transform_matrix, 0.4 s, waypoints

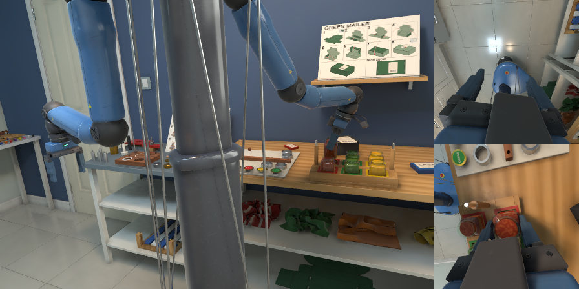R 189 -663 916, 25 25 -94, 70 -72 0, 55. L 345 375 946, 0 0 -100, 52 -86 0, 94. Base. Camera -803 215 1284, 91 -33 -26, -36 -93 -7
right matrix: 0.673 0.697 0.246 0.189 0.653 -0.717 0.245 -0.663 0.347 -0.004 -0.938 0.916; gripper: 0.055
left matrix: 0.857 0.515 0.000 0.345 0.515 -0.857 0.000 0.375 0.000 0.000 -1.000 0.946; gripper: 0.094
base: 0.000 0.000 0.000

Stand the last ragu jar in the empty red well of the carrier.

right matrix: 0.684 0.687 0.246 0.188 0.646 -0.727 0.235 -0.662 0.340 -0.002 -0.940 0.893; gripper: 0.050
left matrix: 0.857 0.515 0.000 0.345 0.515 -0.857 -0.001 0.375 0.000 0.001 -1.000 0.945
